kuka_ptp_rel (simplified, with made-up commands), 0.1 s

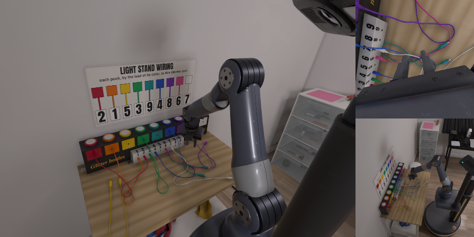R joints 9 34 94 -16 41 56, 518 -112 132, 17 -21 -96, -80 -60 -1, 30. Torso joints 445. Base. Camera -84 386 712, 73 -49 -49, -53 -85 5

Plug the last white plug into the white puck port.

PTP_REL {A1 2.00, A2 -0.51, A3 2.53, A4 -1.08, A5 -0.25, A6 8.71}
